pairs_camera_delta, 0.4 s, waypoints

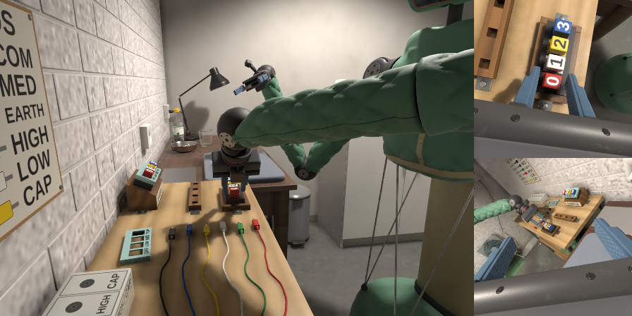R 44 -290 1206, -43 45 -78, -78 26 57, 110. L -8 75 775, -5 65 76, 99 -6 11, 37. Base. Camera 320, -2 -97 -25

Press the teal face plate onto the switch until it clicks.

R: position x=+0 y=+0 z=+0 | L: position x=-21 y=-23 z=-27 rotation rx=-0.1 ry=-0.8 rz=+0.0 grip=+30 | base forward=+0 left=+0 turn_left=+0.0
